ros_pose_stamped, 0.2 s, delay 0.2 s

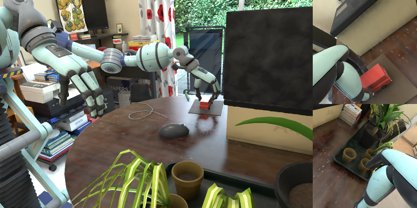R 553 -17 225, 0 0 -100, 100 0 0, 96, tips 15 -12 123, 21 106 124, 4 106 125, -13 107 122. L 672 534 42, 3 6 -100, -100 -4 -4, 34, tips 15 -20 124, 21 -69 125, 4 -69 125, -13 -69 121. Camera 920 -329 405, -46 80 -39, 88 47 -7
right_pose: {position: {x: 0.5533, y: -0.0165, z: 0.2245}, orientation: {x: -0.707, y: -0.707, z: 0.000, w: 0.000}}
right_gripper: {position: 0.0960}
right_thumb: {thumb_x: 0.0149, thumb_y: -0.0120, thumb_z: 0.1231}
right_index: {index_x: 0.0211, index_y: 0.1056, index_z: 0.1242}
right_middle: {middle_x: 0.0039, middle_y: 0.1063, middle_z: 0.1253}
right_ring: {ring_x: -0.0125, ring_y: 0.1067, ring_z: 0.1216}
left_pose: {position: {x: 0.6717, y: 0.5337, z: 0.0418}, orientation: {x: -0.721, y: 0.692, z: 0.008, w: 0.034}}
left_gripper: {position: 0.0342}
left_thumb: {thumb_x: 0.0148, thumb_y: -0.0200, thumb_z: 0.1241}
left_index: {index_x: 0.0210, index_y: -0.0694, index_z: 0.1253}
left_middle: {middle_x: 0.0039, middle_y: -0.0691, middle_z: 0.1254}
left_ring: {ring_x: -0.0129, ring_y: -0.0692, ring_z: 0.1214}

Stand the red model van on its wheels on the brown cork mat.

right_pose: {position: {x: 0.5532, y: -0.0167, z: 0.2247}, orientation: {x: -0.707, y: -0.707, z: 0.000, w: 0.000}}
left_pose: {position: {x: 0.6575, y: 0.5258, z: 0.1118}, orientation: {x: -0.720, y: 0.693, z: 0.007, w: 0.033}}
left_gripper: {position: 0.0666}
left_thumb: {thumb_x: 0.0148, thumb_y: -0.0041, thumb_z: 0.1242}
left_index: {index_x: 0.0211, index_y: -0.0879, index_z: 0.1254}
left_middle: {middle_x: 0.0039, middle_y: -0.0877, middle_z: 0.1255}
left_ring: {ring_x: -0.0130, ring_y: -0.0880, ring_z: 0.1215}
